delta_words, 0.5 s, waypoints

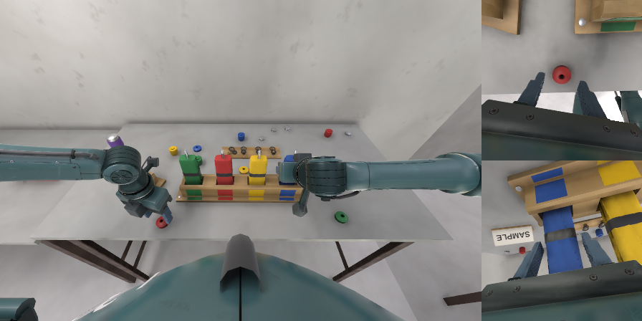R 150 385 346, 0 71 71, -100 0 0, 65. L -234 458 237, 0 100 0, 96 0 -27, 56. Base. Head 0 45. Camera 503, 0 71 71, 100 0 0

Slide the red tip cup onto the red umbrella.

R right 2 up 27 near 22 tipnear 2 cw 1 tipleft 1 open 1 L down 30 near 1 tipaway 0 close 38 B500500500
